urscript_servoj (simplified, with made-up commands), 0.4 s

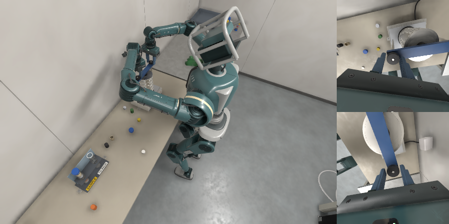R joints 100 34 -87 94 -81 98 -25, 477 -136 298, 0 0 -100, 100 -8 0, 39. L joints 107 18 -97 84 -73 90 41, 479 41 298, -1 0 -100, -41 -91 0, 39. Torso joints 398. Base. Camera -27 731 1085, 22 -55 -81, -90 -43 4
right: servoj([1.7482, 0.5920, -1.5214, 1.6341, -1.4110, 1.7054, -0.4336])
right: rq_move(165)
left: servoj([1.8721, 0.3102, -1.6961, 1.4704, -1.2765, 1.5773, 0.7169])
left: rq_move(164)
set_torso([0.398])
set_base([0.000, 0.000, 0.0000])

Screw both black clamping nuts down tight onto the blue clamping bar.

right: servoj([1.7307, 0.5926, -1.4980, 1.6396, -1.4287, 1.7159, -1.3908])
left: servoj([1.9369, 0.3014, -1.7864, 1.4717, -1.2079, 1.5151, 1.6623])
